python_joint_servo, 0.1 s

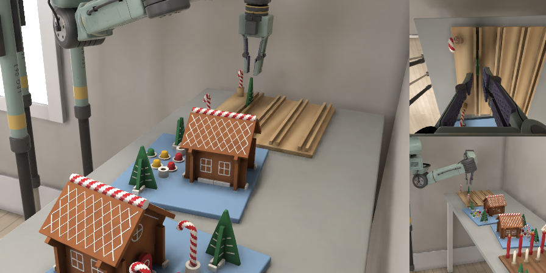R joints 27 109 -84 105 -70 91 -10, 646 220 130, 0 0 -100, 100 -2 0, 20. Torso joints 619. Base. Camera 1005 -1017 474, -34 85 -40, 92 39 3
arm.servo_j([0.480, 1.903, -1.460, 1.833, -1.224, 1.590, -0.180])
arm.gripper.move(0.020)
torso.move(0.619)
base.move(0.000, 0.000, 0.000)

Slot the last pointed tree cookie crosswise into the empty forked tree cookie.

arm.servo_j([0.482, 1.899, -1.464, 1.838, -1.230, 1.583, -0.177])
